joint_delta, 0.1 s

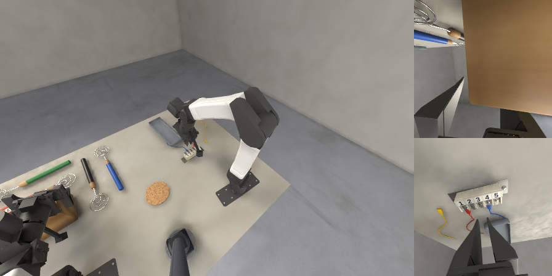R joints 18 -4 123 39 95 12, 346 -215 59, 38 3 -92, -7 100 0, 17. L joints -4 -49 169 -18 79 -16, 353 300 118, 97 -12 -20, 16 96 23, 75. Camera -94 -42 642, 55 -35 -76, -53 -84 0

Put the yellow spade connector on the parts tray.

R430474506505485471509
